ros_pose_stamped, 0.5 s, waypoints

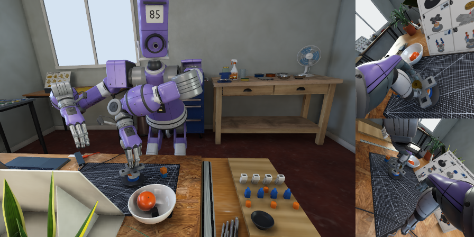R 416 -258 171, 0 -1 -100, 70 71 -1, 96, tips 15 -12 123, 21 106 124, 4 106 125, -13 107 122. L 469 -38 96, 2 1 -100, -76 -65 -2, 20, tips 15 -27 124, 23 -62 125, 6 -63 125, -10 -43 56. Base. Camera 1081 223 479, -94 -11 -32, -11 99 -4
right_pose: {position: {x: 0.4163, y: -0.2581, z: 0.1706}, orientation: {x: 0.380, y: 0.925, z: -0.003, w: 0.001}}
right_gripper: {position: 0.0960}
right_thumb: {thumb_x: 0.0151, thumb_y: -0.0121, thumb_z: 0.1230}
right_index: {index_x: 0.0211, index_y: 0.1057, index_z: 0.1242}
right_middle: {middle_x: 0.0040, middle_y: 0.1064, middle_z: 0.1253}
right_ring: {ring_x: -0.0125, ring_y: 0.1068, ring_z: 0.1216}
left_pose: {position: {x: 0.4685, y: -0.0380, z: 0.0964}, orientation: {x: -0.909, y: 0.416, z: -0.006, w: 0.006}}
left_gripper: {position: 0.0203}
left_thumb: {thumb_x: 0.0147, thumb_y: -0.0271, thumb_z: 0.1241}
left_index: {index_x: 0.0235, index_y: -0.0622, index_z: 0.1255}
left_middle: {middle_x: 0.0061, middle_y: -0.0627, middle_z: 0.1251}
left_ring: {ring_x: -0.0099, ring_y: -0.0427, ring_z: 0.0560}
base: {forward: 0.0000, left: 0.0000, turn_left: 0.000}

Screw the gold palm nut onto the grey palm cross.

right_pose: {position: {x: 0.4164, y: -0.2582, z: 0.1709}, orientation: {x: 0.380, y: 0.925, z: -0.003, w: 0.001}}
right_thumb: {thumb_x: 0.0149, thumb_y: -0.0120, thumb_z: 0.1231}
right_index: {index_x: 0.0211, index_y: 0.1056, index_z: 0.1243}
right_middle: {middle_x: 0.0039, middle_y: 0.1063, middle_z: 0.1253}
right_ring: {ring_x: -0.0126, ring_y: 0.1067, ring_z: 0.1216}
left_pose: {position: {x: 0.4685, y: -0.0381, z: 0.0936}, orientation: {x: -0.909, y: 0.417, z: -0.013, w: 0.009}}
left_gripper: {position: 0.0057}
left_thumb: {thumb_x: 0.0153, thumb_y: -0.0374, thumb_z: 0.1218}
left_index: {index_x: 0.0226, index_y: -0.0571, index_z: 0.1240}
left_middle: {middle_x: 0.0064, middle_y: -0.0573, middle_z: 0.1231}
left_ring: {ring_x: -0.0099, ring_y: -0.0427, ring_z: 0.0559}
base: {forward: -0.0001, left: 0.0000, turn_left: 0.000}
